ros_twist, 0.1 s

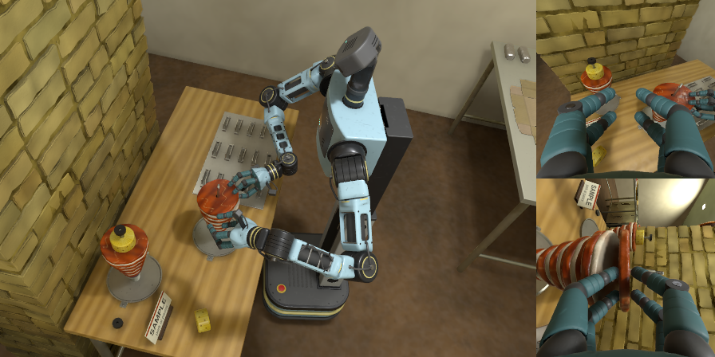R 410 133 276, 87 46 -18, 16 9 98, 14, tips 19 -15 130, 19 15 130, -19 15 131, -19 -15 130. L 450 387 440, 72 -49 -48, -57 -83 0, 26, tips 19 21 131, 19 -21 131, -19 -21 131, -19 21 131. Base. Camera 421 1056 1531, -8 -61 -78, -99 0 10

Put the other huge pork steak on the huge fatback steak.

right_twist: {linear: {x: 0.000, y: 0.000, z: 0.000}, angular: {x: 0.00, y: 0.00, z: 0.00}}
right_gripper: {position: 0.015}
right_thumb: {thumb_x: 0.000, thumb_y: 0.000, thumb_z: 0.000}
right_index: {index_x: 0.000, index_y: 0.000, index_z: 0.000}
right_middle: {middle_x: 0.000, middle_y: 0.000, middle_z: 0.000}
right_ring: {ring_x: 0.000, ring_y: -0.012, ring_z: 0.001}
left_twist: {linear: {x: 0.000, y: 0.000, z: 0.000}, angular: {x: 0.00, y: 0.00, z: 0.00}}
left_gripper: {position: 0.026}
left_thumb: {thumb_x: 0.000, thumb_y: 0.000, thumb_z: 0.000}
left_index: {index_x: 0.000, index_y: 0.000, index_z: 0.000}
left_middle: {middle_x: 0.000, middle_y: 0.000, middle_z: 0.000}
left_ring: {ring_x: 0.000, ring_y: 0.000, ring_z: 0.000}
cmd_vel: {linear: {x: 0.000, y: 0.000}, angular: {z: 0.00}}
